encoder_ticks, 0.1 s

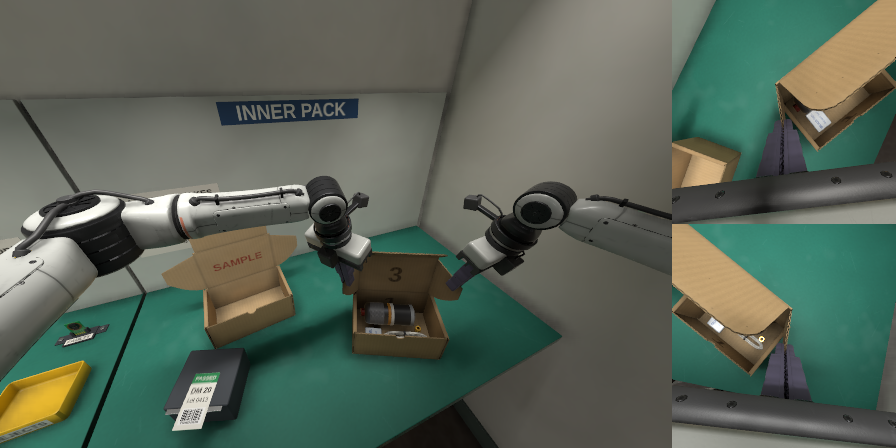R joints 89 48 -87 92 86 -75 10, 568 -219 184, 26 17 -95, 56 -83 0, 2. L joints 91 22 -91 89 80 -76 41, 552 35 181, 27 -14 -95, -46 -89 0, 2. Torso joints 397. Base. Camera 159 11 587, 84 11 -53, 13 -99 0
3060,2591,1058,3094,3027,1199,2164,2,3087,2300,1016,3060,2954,1183,2511,2,397,0,0,2048

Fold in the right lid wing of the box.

3065,2579,1052,3125,2991,1184,2313,0,3092,2270,1011,3060,2929,1158,2644,0,397,0,0,2048
